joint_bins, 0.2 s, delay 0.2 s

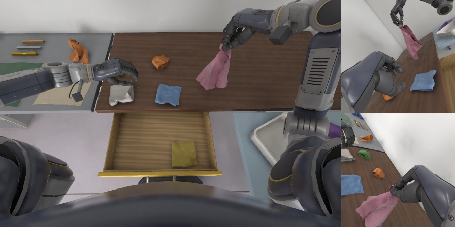R joints 46 59 -35 107 70 -91 -7, 500 -184 1110, 22 20 -95, 72 62 30, 0, tips 17 42 125, 22 49 125, 8 52 127, -13 47 121, -28 49 109. L joints 67 91 -118 93 7 43 65, 472 158 969, 21 -57 -80, -27 75 -60, 24, tips 15 -27 124, 21 -66 125, 4 -67 125, -12 -67 121, -27 -68 109. Torso joints 573. Base. Head 0 63. Camera 96 0 1414, 45 0 -89, 0 -100 0

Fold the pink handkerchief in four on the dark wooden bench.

125 130 128 117 127 132 121 0 128 128 128 128 128 128 128 128 128 128 128 128 128 128 128 124 125 130 124 129 126 128 63 128 128 128 128 128 128 128 128 128 128 128 128 128 128 128 128 128 128 128 128 128
